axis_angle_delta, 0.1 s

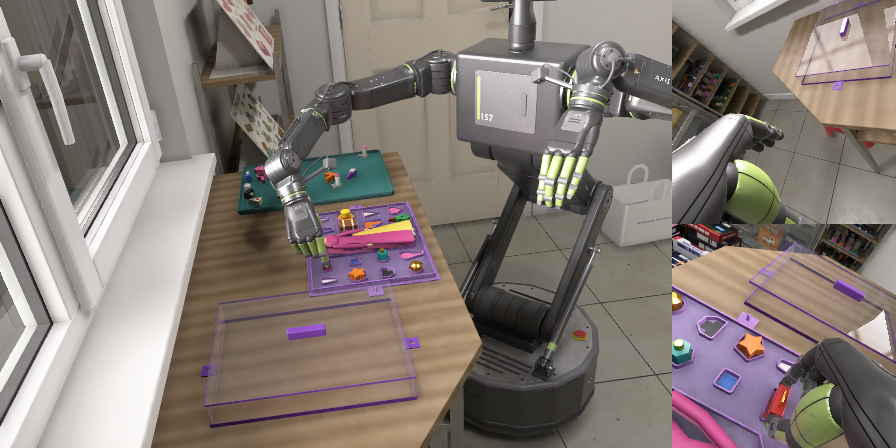R 628 -155 35, -18 17 -97, 67 74 0, 17, tips 14 25 124, 15 69 125, 6 45 63, -10 43 56, -22 42 51. L 454 289 241, 0 0 -100, -100 0 0, 96, tips 15 12 123, 21 -106 124, 4 -106 125, -13 -107 122, -28 -104 102. Base. Camera 1428 668 762, -62 -61 -49, -65 75 -11

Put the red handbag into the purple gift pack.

right position: 0.0 0.0 -0.6; rotation: -0.55 0.84 0.03 0.1; gripper: 0.1; thumb: 0.0 0.9 -0.2; index: 0.1 -0.9 -0.2; ring: 0.0 -0.1 0.0; little: 0.1 -0.1 0.1
left position: 0.0 0.0 0.0; rotation: 0.95 -0.28 0.11 0.1
base: 0.0 0.0 0.0
